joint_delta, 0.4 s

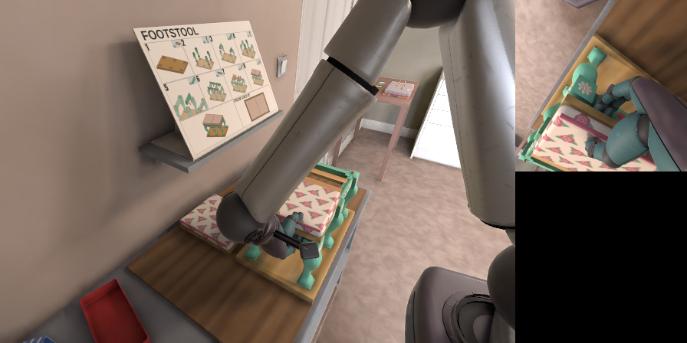R joints 22 37 26 117 -64 64 -27, 367 -168 236, -24 -95 -22, 5 21 -98, 36, tips 15 22 124, 24 73 126, 6 73 125, -10 43 55, -22 42 51. Torso joints 777. Base. Camera 302 255 659, 30 -78 -55, -93 -37 1

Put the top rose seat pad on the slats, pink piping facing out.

R501499501500501499499515t500491500i500507500m500506500r500498507l500498506 B500500500
